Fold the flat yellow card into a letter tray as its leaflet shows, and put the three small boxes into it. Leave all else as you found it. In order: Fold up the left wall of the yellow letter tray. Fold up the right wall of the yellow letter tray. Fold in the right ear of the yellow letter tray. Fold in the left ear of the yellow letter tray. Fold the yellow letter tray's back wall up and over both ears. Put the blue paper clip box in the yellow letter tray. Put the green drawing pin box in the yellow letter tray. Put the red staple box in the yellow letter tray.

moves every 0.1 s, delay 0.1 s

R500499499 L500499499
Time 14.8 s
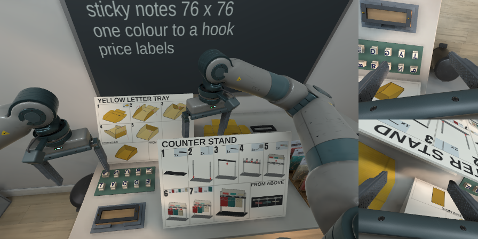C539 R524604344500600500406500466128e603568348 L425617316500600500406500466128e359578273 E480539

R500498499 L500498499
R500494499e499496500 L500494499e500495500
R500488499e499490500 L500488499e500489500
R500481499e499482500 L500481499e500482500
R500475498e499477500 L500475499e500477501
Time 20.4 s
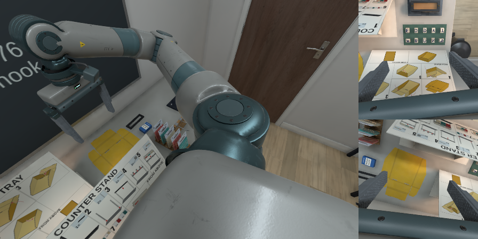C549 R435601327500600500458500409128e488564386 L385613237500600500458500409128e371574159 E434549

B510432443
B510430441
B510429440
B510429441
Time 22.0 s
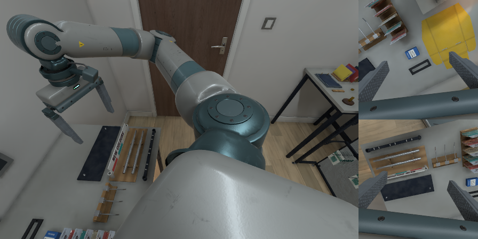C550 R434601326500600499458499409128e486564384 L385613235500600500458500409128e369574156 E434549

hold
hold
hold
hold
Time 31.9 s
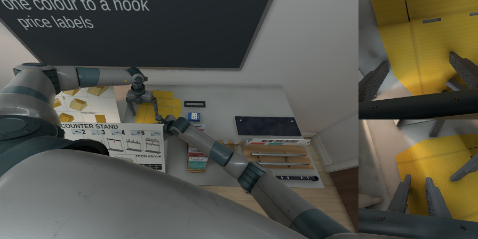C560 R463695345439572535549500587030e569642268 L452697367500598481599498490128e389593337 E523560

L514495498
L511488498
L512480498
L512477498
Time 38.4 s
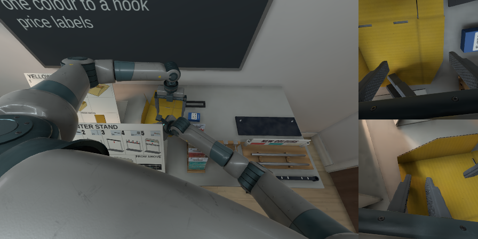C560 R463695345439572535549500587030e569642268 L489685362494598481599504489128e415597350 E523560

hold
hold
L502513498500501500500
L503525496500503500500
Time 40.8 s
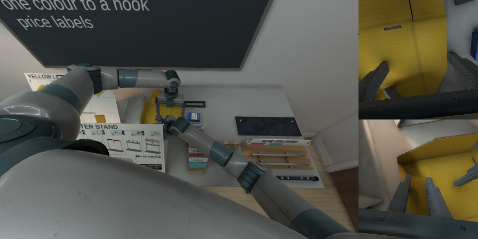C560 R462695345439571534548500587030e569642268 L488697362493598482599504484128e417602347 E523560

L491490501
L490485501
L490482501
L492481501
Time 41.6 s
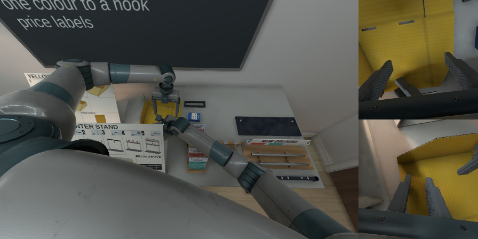C560 R462695345439571534548500587030e569642268 L483688363493598482599504484105e411598348 E523560

L492497501500500500500
L493502500500500500465
L493506500
L492509500500500500484
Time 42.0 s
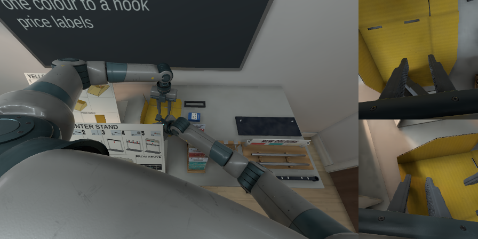C560 R462695345439571534548500587030e569642268 L480689363493598482599504484027e409597347 E523560

L490512501
L488514501
L488515502
L490514502
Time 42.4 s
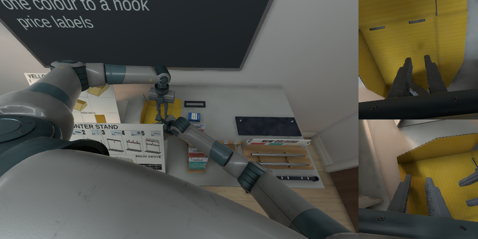C560 R462695345439571534548500587030e569642268 L477692364493598482599504484026e408598346 E523560

L493510501
hold
hold
hold
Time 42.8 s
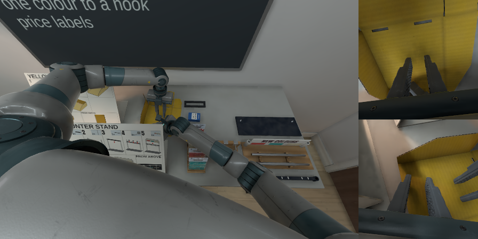C560 R462695345439571534548500587030e569642268 L475695364493598482599504484026e407599345 E523560

hold
hold
hold
L501499499
L502499499
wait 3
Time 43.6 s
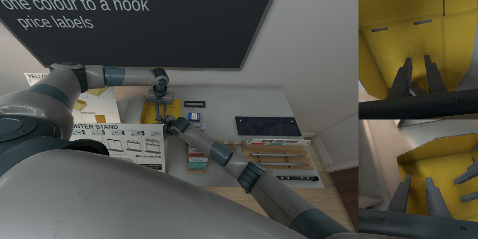C560 R462695345439571534548500587030e569642268 L476695364493598482599504484026e407599345 E523560

hold
R506514497 L514492498e510497507
R508515497 L527486496500499500540
L538489494500499500540
L539497494500499501540
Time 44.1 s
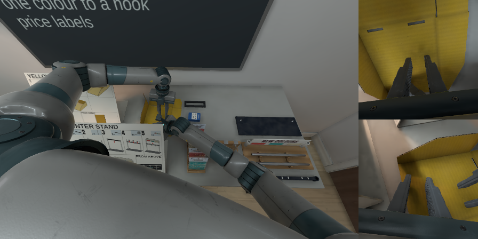C560 R463695345438571534548500587030e570642268 L482692363493598482599504485056e411598347 E523560

L530508495500499500540
L518514497500499500540
L507516498500499500533
L502514499
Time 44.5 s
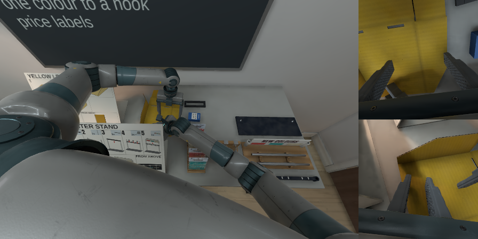C560 R463695345438570534548500587030e570642267 L489696362493598482599504486128e418601348 E523560

L497509500
L494504501
L489503501
L486502502
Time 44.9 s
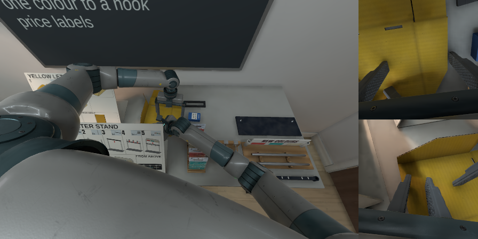C560 R462695345438570535548500587030e570642268 L488697362495598482599503486128e417602348 E523560

L486501502
L488499501
L489494500
L489488500
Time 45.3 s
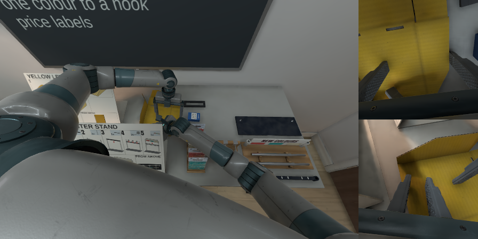C560 R462695345437570534548500588031e569642267 L487696363496598482599502486128e415601347 E523560

L488482500
L488480500
L505484499
L517493497
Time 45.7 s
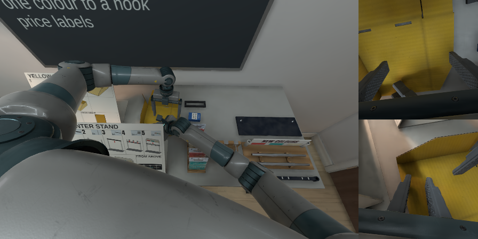C560 R463695345438570534548500588031e570642268 L484691363494598482599504486128e413599348 E523560

L519499497
hold
L505500499
hold
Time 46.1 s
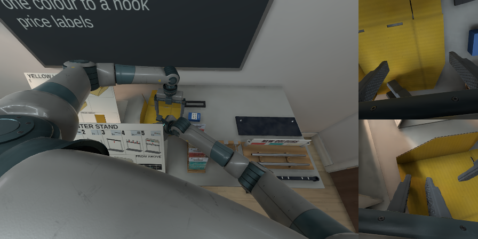C560 R462695345438570534548500588031e570642268 L488691362493598482599504486128e416600348 E523560

hold
L501506506507499499500
L502511512513499499500
L501515514516498498500
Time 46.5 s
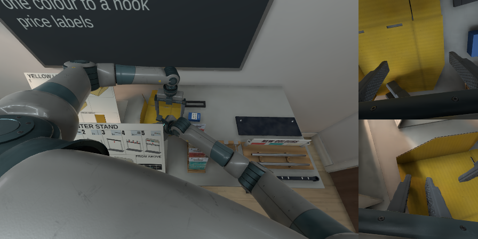C560 R462695345438570534548500588031e570642268 L489692364494599487599504487128e416600348 E523560

L501514511515499498500
L501513507511499498500
L500511504
L496508502
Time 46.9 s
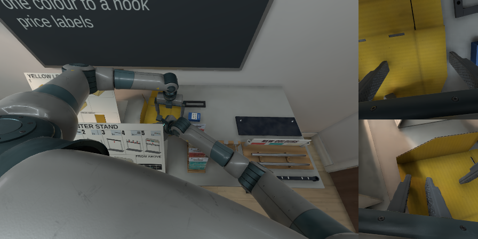C560 R463695345438570534548500588031e570642268 L489697367496600500599504489128e414602346 E523560

L493505501
L489503502
L486502502
L487502501
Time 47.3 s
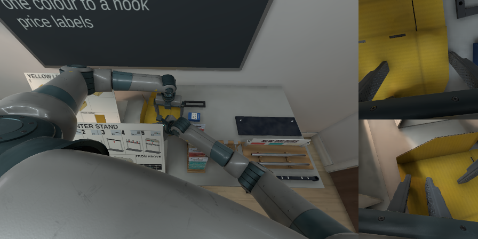C560 R462695345438570534548500588031e569642268 L487697367498600501599502488128e412602346 E523560

hold
hold
hold
hold
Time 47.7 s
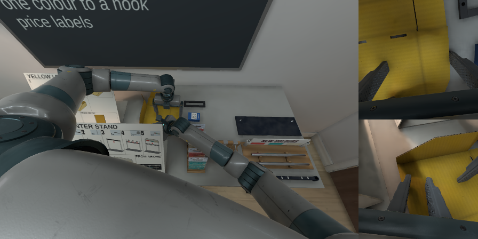C560 R462695345437570534548500588031e569642268 L487697367498600501599502490128e411602345 E523560

hold
L492496500
L491489500
L490482500
L489479499
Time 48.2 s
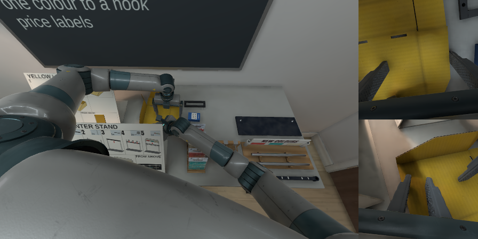C560 R462695344437570534548500588031e569642267 L486695367498600501599502489128e410601345 E523560

L497485499
L505494497e511497506
L509500497
hold
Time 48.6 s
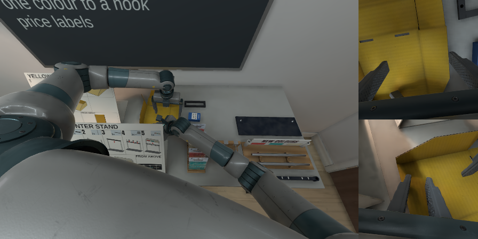C560 R463695345438570534548500588031e570642268 L487692367497600501599504489128e411599347 E523560

hold
hold
hold
hold
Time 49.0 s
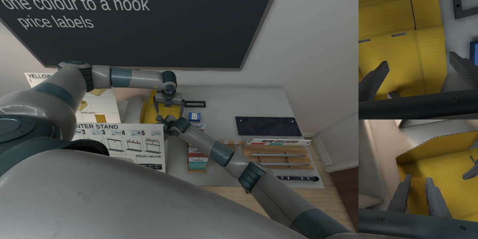C560 R462695345438570534548500588031e570642268 L488692367496600501599504489128e412600347 E523560

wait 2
L501505500500499501500
L501511500500497502500
L501516500
L499516500500498502500
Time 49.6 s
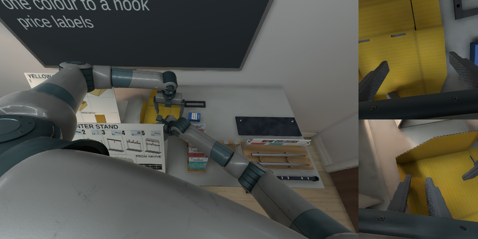C560 R462695345438570534548500588031e570642268 L488695367495600501599505491128e414601347 E523560

L496512501
L492508501
L489506501
L486507501
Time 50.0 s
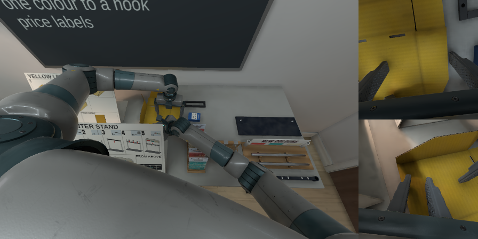C560 R462695345438570534548500588031e570642268 L488697368495600500599505491128e414602346 E523560

hold
hold
hold
hold
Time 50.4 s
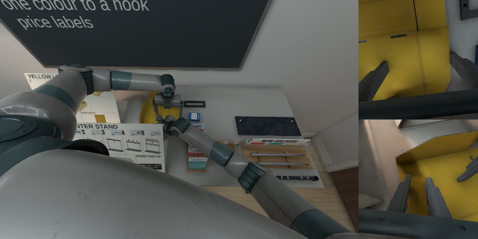C560 R462695345437570534548500588031e569642268 L487698368498600500600502491128e411602346 E523560

L490502500
L490499500
L490495500
L490490500
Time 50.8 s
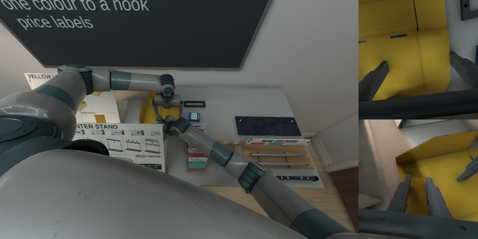C560 R462695345437570534548500588031e569642268 L486697368497600501600503491128e411602346 E523560

L490485500
L488482500
L486481500
L484481500
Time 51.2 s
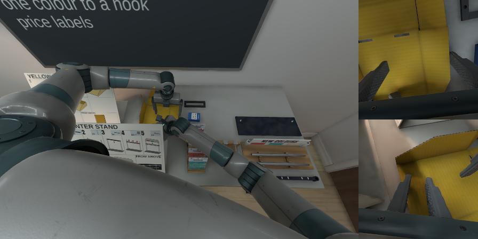C560 R462695345437570534548500588031e569642268 L485692368496600501600504492128e409599346 E523560

L486486500
hold
L493497499
hold
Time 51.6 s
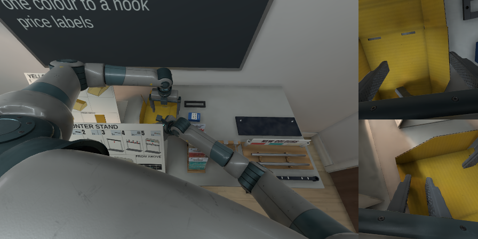C560 R462695345438570534548500588031e570642268 L483689368496600501600504492128e407597346 E523560

hold
hold
L506503498500500501500
L514507498
L517515498500499500500
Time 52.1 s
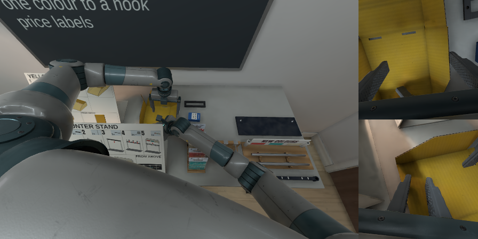C560 R462695345438570534548500588031e570642268 L483689368495600501600505492128e409598346 E523560

L514520499
L508522500500500499500
L503520500
L497513500
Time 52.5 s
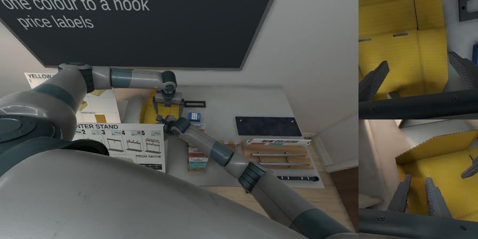C560 R462695345438570534548500588031e570642268 L487696368496600501600504493128e413602346 E523560

L492506500
L489498501
L489493501
L489489501
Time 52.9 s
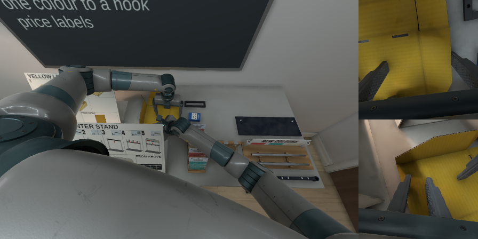C560 R462695345438570534548500588031e570642268 L486697368497600501600503492128e411602345 E523560

L488486500e491488503
L487484500e490487503
L487484500
L488485500
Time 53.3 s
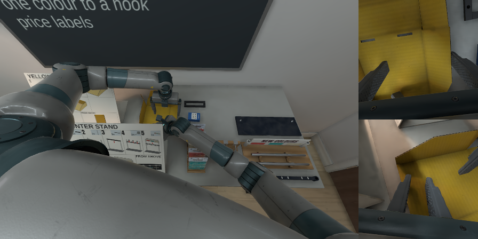C560 R462695345437570534548500588031e570642268 L483692368497600501600503492128e407598346 E523560

L490486500500499501477
L491488500
L492491500500500501460
L492496501500500501460
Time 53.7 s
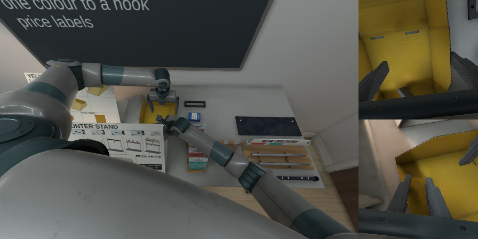C560 R462695345438570534548500588031e570642268 L480689368496600501600504493128e405596346 E523560

L492501501500500500460
L489506501500500501460
L487511500499500501460
L487514500500500501460
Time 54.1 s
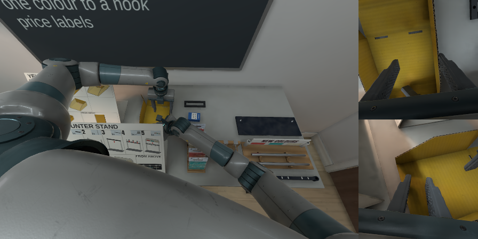C560 R462695345438570534548500588031e570642268 L479688369497600501600503492067e403595345 E523560

L485515500500500501473
L486516500
L484517500
L485516500
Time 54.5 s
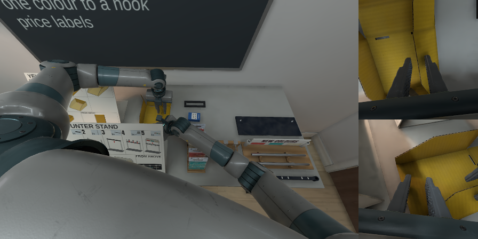C560 R462695345438570534548500588031e569642268 L476691369498600501600502492027e401596344 E523560

hold
hold
hold
L489511500
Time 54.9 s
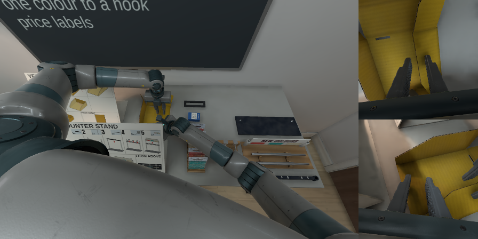C560 R462695345437570534548500588031e569642268 L475693369500600501600501492028e400596344 E523560

hold
hold
hold
hold
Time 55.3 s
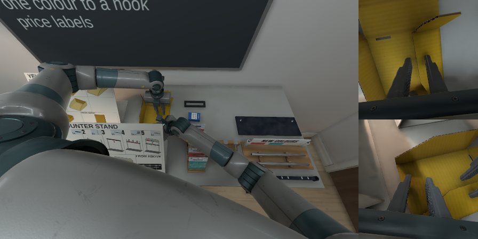C560 R462695345438570534548500588031e569642268 L475694369499600501600501492028e400597343 E523560

hold
hold
L496495499500499503500
L501485499
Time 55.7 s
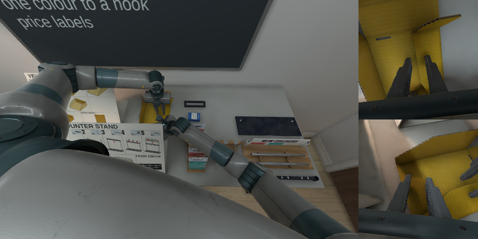C560 R462695345437570534548500588031e569642268 L475694369499600501600501492028e400597343 E523560

L509476499500499503500
L518471499
L524469498
L529471500
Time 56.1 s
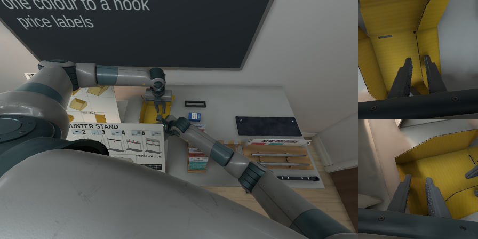C560 R463695345438571534548500588031e570642268 L478687369497600501600503493026e403595345 E523560

L539478513500500500500
L549486529499500498482
L556495542499500497500e554502520
L557503545500500496474e557503518
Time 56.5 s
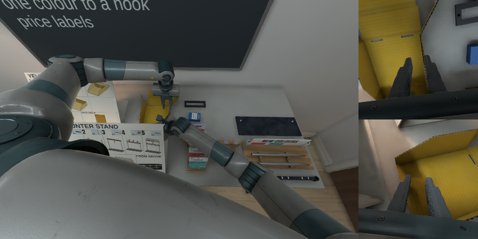C560 R463695345438571534548500588031e570642268 L490681374497600500600503493011e415595351 E523560

L542515537
L521525527
L493524527501500499500
L471518531
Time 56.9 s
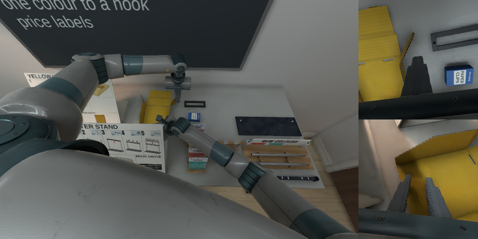C560 R462695345438570534548500588031e569642267 L501685384500600500600500493000e426597353 E523560

L457510530
L450507520
L448507498
L450507477
